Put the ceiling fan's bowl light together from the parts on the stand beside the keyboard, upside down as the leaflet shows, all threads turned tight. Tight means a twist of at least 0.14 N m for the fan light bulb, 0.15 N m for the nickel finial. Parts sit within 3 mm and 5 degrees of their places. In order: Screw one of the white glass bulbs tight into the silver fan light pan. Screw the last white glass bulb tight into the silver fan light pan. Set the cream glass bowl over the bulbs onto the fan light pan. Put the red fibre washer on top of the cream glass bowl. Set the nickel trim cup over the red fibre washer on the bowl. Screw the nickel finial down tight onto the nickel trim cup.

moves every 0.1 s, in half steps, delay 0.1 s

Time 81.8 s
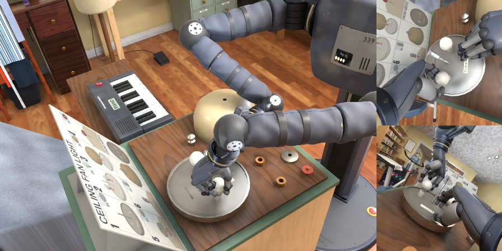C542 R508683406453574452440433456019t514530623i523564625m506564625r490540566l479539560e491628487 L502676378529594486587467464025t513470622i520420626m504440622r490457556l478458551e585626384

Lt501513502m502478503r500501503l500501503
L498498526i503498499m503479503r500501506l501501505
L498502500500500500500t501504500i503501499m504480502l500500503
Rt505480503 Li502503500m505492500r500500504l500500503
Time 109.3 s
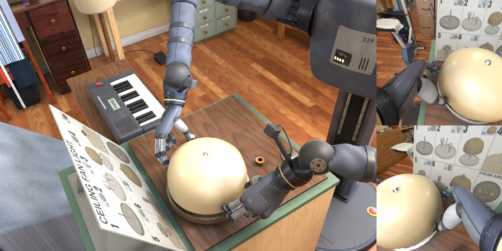C542 R479677410541581457421508440070t502508623i518598624m506589626r490541563l479539557e493595513 L512678374458579546566492574069t514496625i523411625m506411625r490460566l479461560e629642355

R521512484t513501501i505489501m500498499l501500500 L486512525t518480499
R523512484t513502501r500500498l501500498 L486512525
R523510484t513503502m501498500r500500497e497506482 L486508525
R523506484t513501502m501499500e494514494 L486504525
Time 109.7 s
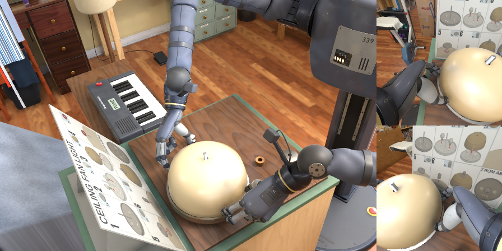C542 R479681410540581458421508440070t502508622i518598624m505588625r490541562l479540556e493595510 L512682373458579546566492574069t514496625i523411626m506411625r490460566l479461560e629644356

R521502484t513500502i506490502m501500500e494516496 L488500527t518481499
Rt513499502r499500500e496510494 Li503517499
Rt513498502r499500501l500500501 L486500525
Rm501500500r500500502
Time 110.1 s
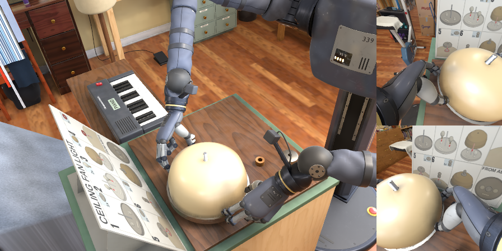C542 R479682410540581458420508440070t502508623i518598624m506588625r490541561l479540556e492597511 L513682373458578546566492574069t515496625i524412626m506411625r490460566l479461560e629644356

Ri506490502r500500502l500500502 Li502516499
Rt510498501i504491501 Lt517484499i502514500m500497500
R517496485t510497501m501501500r500500502 L488498523i502513500
R513496491t510495502i505493502m501502501l500500502 L493498518t517485500
R504496500t510495502i505494502m501503500r500500502 L501498508t517486500i502512500
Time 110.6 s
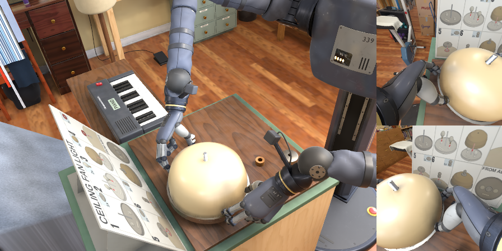C542 R479682410541581458421508439071t502507623i518598624m506589625r490541564l479539558e492597511 L513683373458578546567492574070t516495625i525411626m506408625r490460566l479461560e629644355

R495494510t511495502i505494502 L510494501e512494495
R489492515t513496501i504493502r500499501 L515492491t513489499i501508500
R487494519t512497500i503493501r500499501 L517492483t508494499i501502500
R487496517t506499500i503495500e498512522 L515496485t505500499i499492500
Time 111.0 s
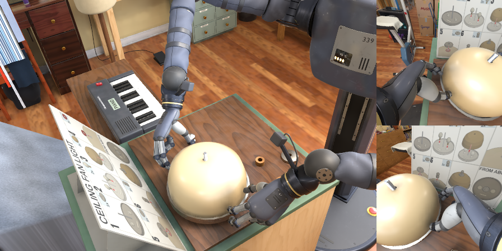C542 R476681414542580457422507438075t516501624i523591626m507592625r490540566l478539559e491603518 L516682371458577547567492573054t530484625i527421626m506408625r490460566l479461560e633643354

R489500511t499500500i501500500e501502512 L511500489t491509501i498488500
R494498506t497501500i500502500 Lt486513500i497489500
R500500502 Lt487511500
L500496500t493506499
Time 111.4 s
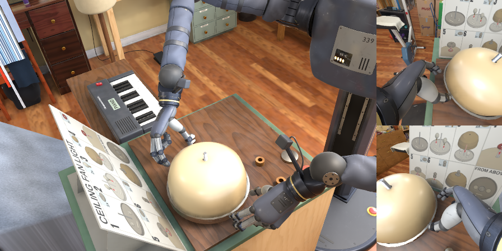C542 R475680415542580457422507438075t515502624i524591626m507592625r490540566l478539559e491604520 L517682370457577547567492574072t518496625i524409626m506408625r490460566l479461560e635643354

hold
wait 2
Li500499500m500501500
Lt499504500i498495500m499513497
Lt499509500i495491499m498535482
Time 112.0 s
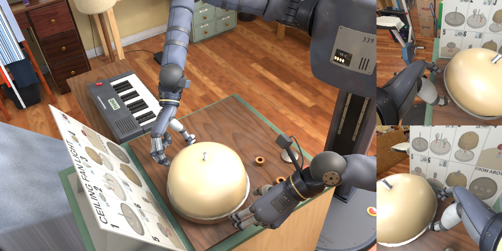C542 R475680415542580457422507438074t515502624i524591626m507592625r490540566l478539559e491603520 L517681370457577547567492574074t516498624i524408626m506409625r490460566l479461560e635643354

Lt500512499i494489498m499542463
Lt500510499i494491498m501531455
hold
hold
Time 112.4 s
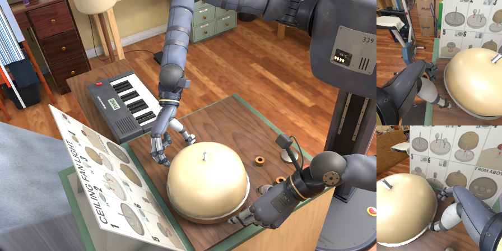C542 R475680415542580457422507438074t515502624i524591626m507592625r490540566l478539559e491603520 L517681370457577547567492574071t515511623i516395624m505455582r490460566l479461560e635643354

Lm500501496
hold
R500492502t500503500m500499500 L504494502t500488502i499508502
R500476504502500502500t500508500i500498500m500496500r500501499l501500499 L508484505t500484500i499512502
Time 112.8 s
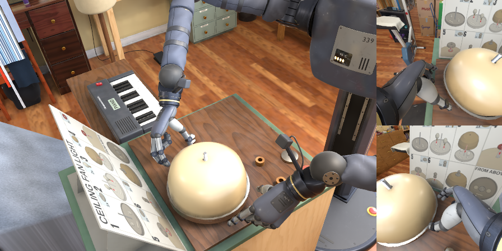C542 R475680415542580457422507438074t515502624i524591626m507592625r490540566l478539559e491603520 L517681370457577547567492574071t515512623i515394624m506456575r490460566l479461560e635643354

R499454516509496509500t500503500i500501500m500499500r500501500l501500500 L525478518494498496500t500485498i500512501
R499432538519492519500t500507500i500497500m500496500r500500499 L551482538489494489500t500490493i500511495
R500420556526490528500t500497500i500499500m499500500r500500501 L574490556483490485500t501489486i500510490e527480492
R501418568533488537500m500501500 L585500569480488478500t501490486i501512483e517478493
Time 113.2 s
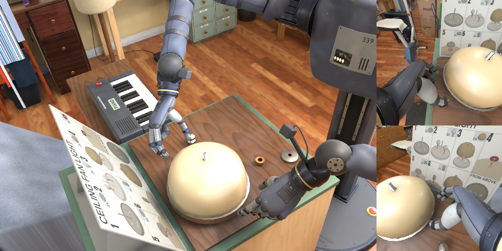C542 R474670421535587466424506436065t515509624i524590626m507588625r490540565l479540559e495594527 L525678375460582541564493576043t515492620i515412623m506456575r490460566l479461560e639640352

R501426566535486541500m500501500 L591508573476488472500t501491489i501511487e498480496
R500440558535486541500 L591512573472486470500i501503493e476482500
R499458544530488532500 L587516571472486468500t500497498i500503498e453482507
R500472530522490524500 L581516566474486466500t500497499i500501499m501500499l500500499e435484513
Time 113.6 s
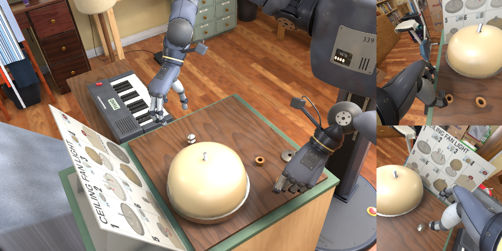C542 R473655435509599491429500430070t515504624i524589626m506589625r490540566l479539559e503583533 L545680390473594521555497583027t516481607i516423608m506456575r490460566l479461560e636636352

R501486518513494515500 L572516560478486466500t500495499i500504498m501500497r500500498l500500498e426488519
R499494508506496506500 L558512551480488470500t500499500i500502500m501500500r500500499l500501500e424474520
L543510537484490475500t500497499i500505499m500500499r500500499l500500499e430464523
L530508524489492481500t500503501i500500501m499500502r500500501l500500501e451468516
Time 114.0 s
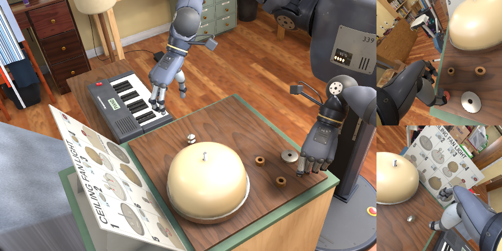C542 R473652439500600500432500427070t515504624i524589626m506589625r490540566l479539559e504581534 L561683401493600504546500589022t516478606i516426607m507456573r490460565l478461559e621631356

L517506513495496488500e469480514
L508502505m500500501e485482507
Lt500501500i500499500e494482504
hold
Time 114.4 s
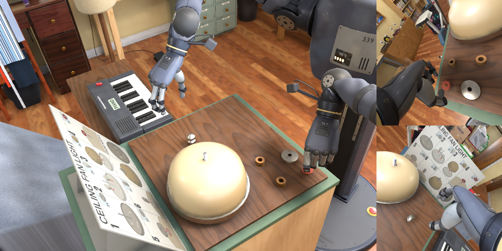C542 R473652439501600500432500427070t515504624i524589626m506589625r490540566l479539559e504581533 L564684403500600500544500590024t516481607i516426608m506456574r490460566l478461560e617627358

hold
hold
L500506500e498496502
L502514500e496494504
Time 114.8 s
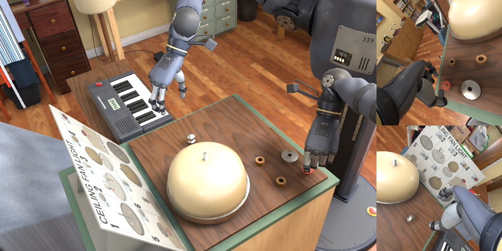C542 R473653439501600500432500427070t515504624i524589626m506589625r490540566l479539559e504581533 L564685403500600500544500590024t516481607i517426607m506456574r490460566l478461560e617626358

L502526500e494488504
L500534500e494498504
L500534500
L500530502t500496500i500504500
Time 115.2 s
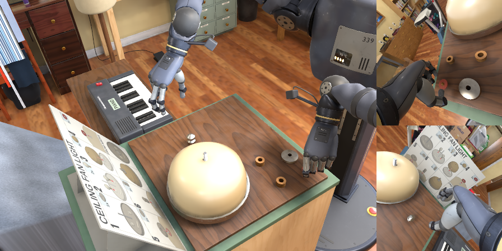C542 R473653439501600500432500427070t515504624i524589626m506589625r490540566l479539559e504581533 L564690403500600500544500590024t516481607i517426607m506456574r490460566l478461560e616625358

L500520500t501496500i501505500
L500510500
L502504500t501497500i501505500
Li500505500
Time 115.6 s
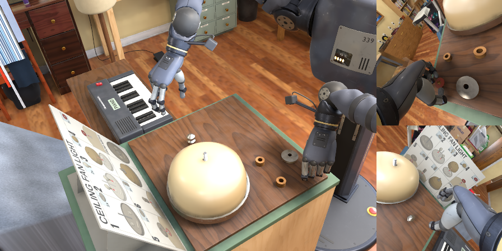C542 R473653439501600500432500427070t515504624i524589626m506589625r490540566l479539559e504581533 L564694403500600500544500590018t517477607i517431607m506456574r490460566l478461560e615628359

Lt500498500i500505500
Lt500497500i500505500
L500500500t499501500i500501500
Lt500498499i501502499m500500499r500500499l501500499
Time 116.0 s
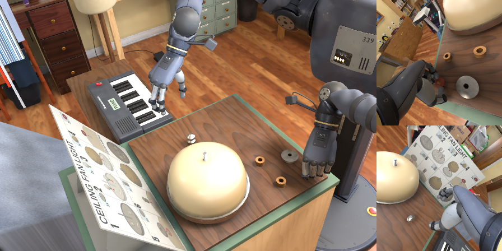C542 R473653439501600500432500427070t515504624i524589626m506589625r490540566l479539559e504581533 L564694403500600500544500590014t517475607i517435608m506456574r490460566l478461560e616628359

Lt500497498i500503498m500500497r500500497l501500497
Lt501495498i501504498
Lm500500497r500500497l500500497
Lt500497499m500500497r500499498l500499498
